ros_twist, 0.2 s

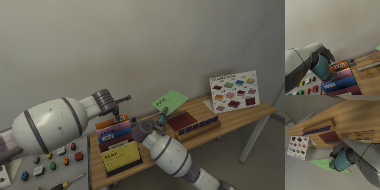R 722 -318 261, 49 -83 26, 20 -19 -96, 3, tips 21 47 154, 34 69 154, 9 71 153. L 785 -28 338, 17 -16 -97, -99 -1 -17, 40, tips 21 -28 153, 33 -88 155, 9 -88 155. Base. Camera 187 51 822, 77 -32 -55, -45 -89 -10

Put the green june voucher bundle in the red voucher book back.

right_twist: {linear: {x: -0.007, y: -0.125, z: -0.131}, angular: {x: 0.02, y: 0.87, z: -0.62}}
right_gripper: {position: 0.000}
right_thumb: {thumb_x: 0.000, thumb_y: 0.000, thumb_z: 0.000}
right_index: {index_x: 0.000, index_y: 0.000, index_z: 0.000}
right_middle: {middle_x: 0.000, middle_y: 0.000, middle_z: 0.000}
left_twist: {linear: {x: -0.028, y: 0.098, z: -0.166}, angular: {x: 0.46, y: -0.50, z: -0.17}}
left_gripper: {position: 0.040}
left_thumb: {thumb_x: 0.000, thumb_y: 0.000, thumb_z: 0.000}
left_index: {index_x: 0.000, index_y: 0.000, index_z: 0.000}
left_middle: {middle_x: 0.000, middle_y: 0.000, middle_z: 0.000}
cmd_vel: {linear: {x: 0.000, y: 0.000}, angular: {z: 0.00}}
